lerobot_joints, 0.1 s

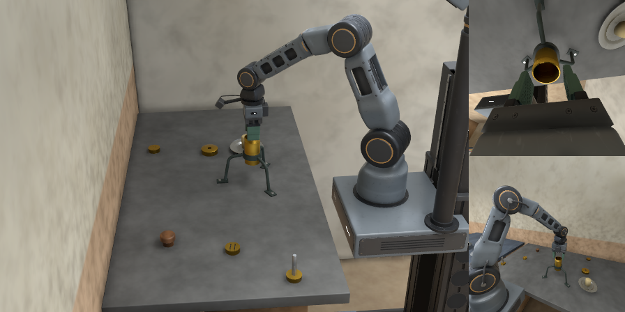R joints 34 17 109 0 54 -34, 411 -235 178, 1 0 -100, 0 -100 0, 54. Torso joints 528. Base. Camera 558 1493 1069, -4 -87 -49, -100 7 -3
{"j1.pos": 33.8, "j2.pos": 16.8, "j3.pos": 108.6, "j4.pos": 0.1, "j5.pos": 54.1, "j6.pos": -33.8, "grip.pos": 57, "t1.pos": 528.4, "forward.pos": 0.0, "left.pos": 0.0, "turn_left.pos": 0.0}

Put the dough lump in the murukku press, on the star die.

{"j1.pos": 35.7, "j2.pos": 17.2, "j3.pos": 105.3, "j4.pos": 0.1, "j5.pos": 57.1, "j6.pos": -35.5, "grip.pos": 57, "t1.pos": 528.4, "forward.pos": 0.0, "left.pos": 0.0, "turn_left.pos": 0.0}
